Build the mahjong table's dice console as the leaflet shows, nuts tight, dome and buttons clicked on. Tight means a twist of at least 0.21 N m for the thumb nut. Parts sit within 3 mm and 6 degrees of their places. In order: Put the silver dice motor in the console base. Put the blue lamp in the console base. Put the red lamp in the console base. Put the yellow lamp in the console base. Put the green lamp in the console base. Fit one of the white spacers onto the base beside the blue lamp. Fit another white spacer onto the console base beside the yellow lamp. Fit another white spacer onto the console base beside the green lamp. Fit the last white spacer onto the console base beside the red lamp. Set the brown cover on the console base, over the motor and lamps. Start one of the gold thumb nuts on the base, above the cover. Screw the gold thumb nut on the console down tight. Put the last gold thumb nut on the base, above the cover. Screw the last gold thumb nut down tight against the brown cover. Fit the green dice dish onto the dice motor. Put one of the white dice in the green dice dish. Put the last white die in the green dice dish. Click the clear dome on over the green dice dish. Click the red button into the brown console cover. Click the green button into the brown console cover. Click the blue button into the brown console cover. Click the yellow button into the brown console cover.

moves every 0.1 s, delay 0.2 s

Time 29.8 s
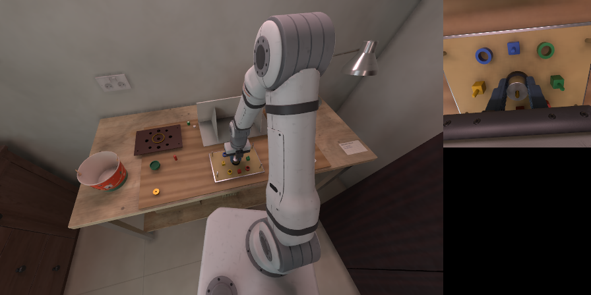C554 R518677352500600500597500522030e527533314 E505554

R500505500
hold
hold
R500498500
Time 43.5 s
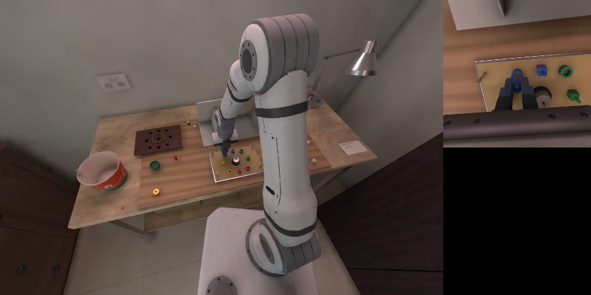C554 R505671361500600500597500522012e521534313 E505554

hold
R501503500
R501505500
R500506500
R500507500
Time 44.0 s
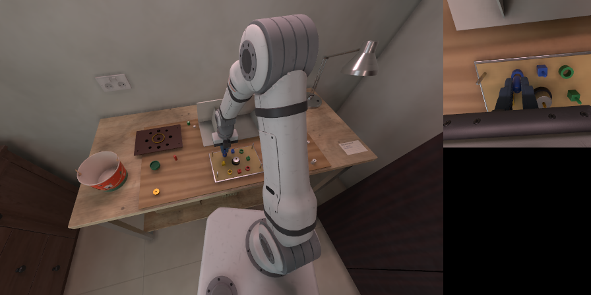C554 R505671362500600500597500522012e521534314 E505554

R500508500
R500509500
R500506500
hold
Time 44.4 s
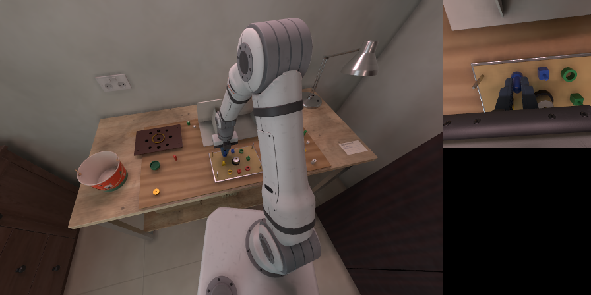C554 R505674361500600500597500522012e520536316 E505554

hold
R500501499500500500517
hold
hold
hold
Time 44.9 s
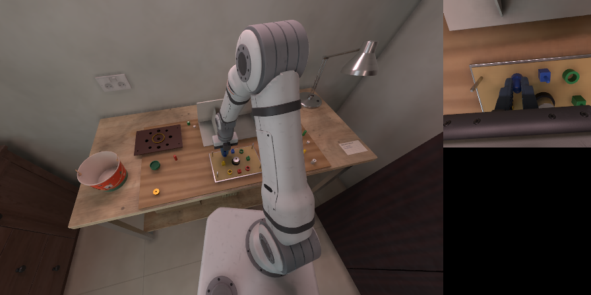C554 R505676362500600500597500522012e520536317 E505554

R500500500
hold
R500493500
R500482500
